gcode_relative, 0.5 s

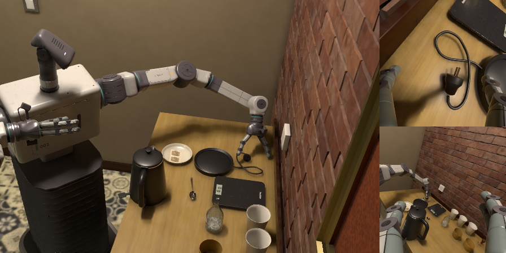R 391 -60 502, 16 99 -7, 90 -11 42, 126, tips 0 -75 146, 12 74 147, -12 74 147. L 456 762 36, 43 -40 -81, -35 -90 26, 126, tips 0 77 143, 12 -79 144, -12 -92 137. Camera 1429 -422 1286, -62 51 -60, 60 80 5

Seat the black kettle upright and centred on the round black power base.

T1 G91 G1 X-0.1 Y1.8 Z0.1
T2 G91 G1 X0.3 Y1.4 Z-1.1
T2 M100 (thumb) 0.0 10.5 -6.7
T2 M100 (index) 0.0 -6.6 -5.0
T2 M100 (middle) 0.0 -4.4 -8.7
